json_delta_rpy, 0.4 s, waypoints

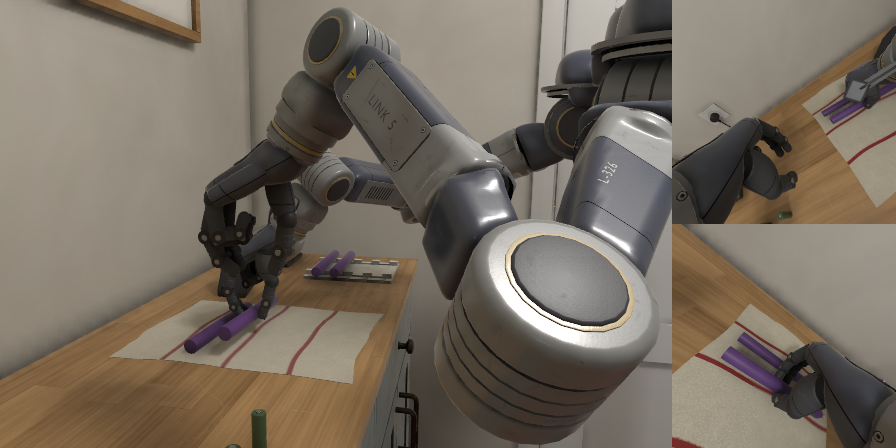R 571 6 918, 0 0 -100, 100 1 0, 16, tips 15 30 125, 24 61 125, 7 61 125, -10 43 56, -22 42 51. L 469 224 1047, 0 -11 -99, -100 -1 0, 29, tips 15 -25 124, 24 -68 126, 7 -69 125, -10 -40 66, -22 -39 60. Base. Camera 240 751 1178, 25 -96 -16, -97 -25 0

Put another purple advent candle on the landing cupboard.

{"right": {"position": {"x": -0.4, "y": -0.6, "z": -19.3}, "rotation": {"roll": 0.0, "pitch": 0.0, "yaw": -0.1}, "grip": 0.02, "thumb": {"thumb_x": 0.6, "thumb_y": 15.1, "thumb_z": -4.1}, "index": {"index_x": -1.0, "index_y": -5.5, "index_z": -1.5}, "middle": {"middle_x": -0.5, "middle_y": -6.8, "middle_z": -1.9}, "ring": {"ring_x": -0.2, "ring_y": -0.2, "ring_z": -0.1}, "little": {"little_x": 0.5, "little_y": -0.4, "little_z": 0.3}}, "left": {"position": {"x": -0.1, "y": -0.9, "z": 0.1}, "rotation": {"roll": 0.1, "pitch": 0.0, "yaw": 0.0}, "thumb": {"thumb_x": 0.2, "thumb_y": -0.1, "thumb_z": 0.5}, "index": {"index_x": 0.0, "index_y": -0.2, "index_z": 0.0}, "middle": {"middle_x": 0.0, "middle_y": -0.1, "middle_z": 0.0}, "ring": {"ring_x": -0.1, "ring_y": 0.2, "ring_z": -0.8}, "little": {"little_x": 0.4, "little_y": 0.6, "little_z": -0.1}}, "base": {"forward": 0.0, "left": -0.3, "turn_left": 0.0}}
